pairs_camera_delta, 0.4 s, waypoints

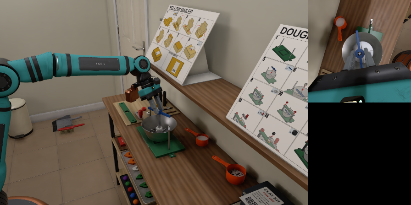R 21 35 1167, 40 91 14, -61 37 -70, 27. Base. Camera 722, -2 -89 -45

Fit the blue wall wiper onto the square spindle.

position x=+1 y=+24 z=+12 grip=-27 | base forward=+0 left=+0 turn_left=+0.0
